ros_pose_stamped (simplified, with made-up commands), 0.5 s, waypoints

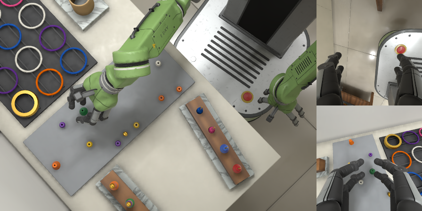R 567 -228 871, 58 -26 -77, -42 -91 0, 23, tips 18 -19 147, 18 19 147, -18 19 147, -18 -19 146. L 140 239 393, -2 20 -98, 0 -98 -20, 126, tips 18 74 147, 18 -74 147, -18 -74 147, -18 74 147. Base. Camera 589 38 2146, -11 -9 -99, -59 81 0
right_pose: {position: {x: 0.5674, y: -0.2276, z: 0.8711}, orientation: {x: 0.920, y: -0.201, z: 0.330, w: 0.071}}
right_gripper: {position: 0.0225}
right_thumb: {thumb_x: 0.0184, thumb_y: -0.0193, thumb_z: 0.1465}
right_index: {index_x: 0.0184, index_y: 0.0192, index_z: 0.1466}
right_middle: {middle_x: -0.0184, middle_y: 0.0191, middle_z: 0.1466}
right_ring: {ring_x: -0.0184, ring_y: -0.0192, ring_z: 0.1465}
left_pose: {position: {x: 0.1398, y: 0.2387, z: 0.3927}, orientation: {x: -0.995, y: -0.001, z: 0.009, w: 0.103}}
left_gripper: {position: 0.1261}
left_thumb: {thumb_x: 0.0184, thumb_y: 0.0740, thumb_z: 0.1466}
left_index: {index_x: 0.0184, index_y: -0.0741, index_z: 0.1465}
left_middle: {middle_x: -0.0184, middle_y: -0.0741, middle_z: 0.1465}
left_ring: {ring_x: -0.0184, ring_y: 0.0741, ring_z: 0.1465}
base: {forward: 0.0000, left: 0.0000, turn_left: 0.000}

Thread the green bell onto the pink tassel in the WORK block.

right_pose: {position: {x: 0.5742, y: -0.2458, z: 0.8446}, orientation: {x: 0.919, y: -0.202, z: 0.331, w: 0.073}}
right_gripper: {position: 0.0227}
right_thumb: {thumb_x: 0.0184, thumb_y: -0.0196, thumb_z: 0.1466}
right_index: {index_x: 0.0184, index_y: 0.0193, index_z: 0.1465}
right_middle: {middle_x: -0.0184, middle_y: 0.0193, middle_z: 0.1467}
right_ring: {ring_x: -0.0184, ring_y: -0.0193, ring_z: 0.1464}
left_pose: {position: {x: 0.1399, y: 0.2388, z: 0.3926}, orientation: {x: -0.995, y: -0.001, z: 0.009, w: 0.103}}
base: {forward: 0.0001, left: -0.0004, turn_left: 0.000}
